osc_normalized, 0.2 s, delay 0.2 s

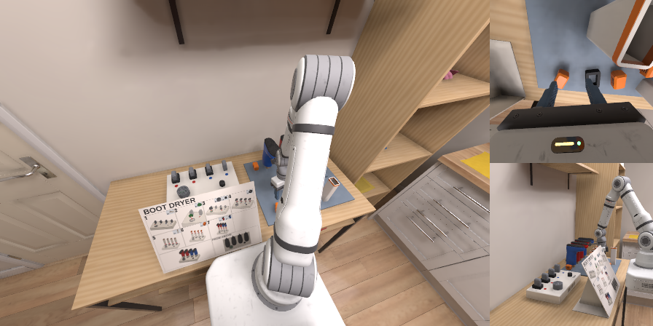R 365 -175 101, -16 -3 -99, 21 -98 -1, 55. Base. Head -17 47. Camera 0 127 792, 65 -20 -73, -29 -96 0

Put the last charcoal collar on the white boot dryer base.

[-0.048, -0.111, -0.123, -0.001, 0.000, 0.015, 0.00, 0.000, 0.000, 0.000, 0.000, 0.000]
